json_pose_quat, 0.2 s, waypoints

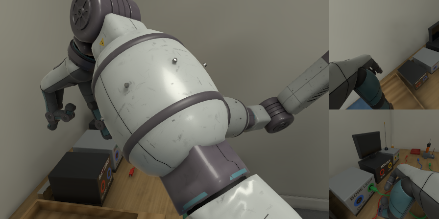R 747 5 78, 53 25 -81, 43 -90 0, 11, tips 24 36 133, 26 80 135, 9 54 92. L 730 335 334, 0 0 -100, -100 0 0, 83, tips 21 14 152, 22 -126 154, 8 -54 93. Base. Camera 394 717 594, 30 -85 -43, -95 -32 -3
{"right": {"position": [0.747, 0.005, 0.078], "rotation": [0.067, -0.928, -0.211, -0.300], "gripper": 0.011, "thumb": [0.024, 0.036, 0.133], "index": [0.026, 0.080, 0.135], "middle": [0.009, 0.054, 0.092]}, "left": {"position": [0.730, 0.335, 0.334], "rotation": [0.001, 0.707, -0.707, 0.000], "gripper": 0.083, "thumb": [0.021, 0.014, 0.152], "index": [0.022, -0.126, 0.154], "middle": [0.008, -0.054, 0.093]}, "base": [0.000, 0.000, 0.000]}

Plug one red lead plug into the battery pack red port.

{"right": {"position": [0.737, 0.020, 0.078], "rotation": [0.111, -0.884, -0.356, -0.281], "thumb": [0.024, 0.035, 0.133], "index": [0.026, 0.081, 0.135], "middle": [0.009, 0.054, 0.093]}, "left": {"thumb": [0.021, 0.013, 0.152], "index": [0.022, -0.130, 0.153]}}
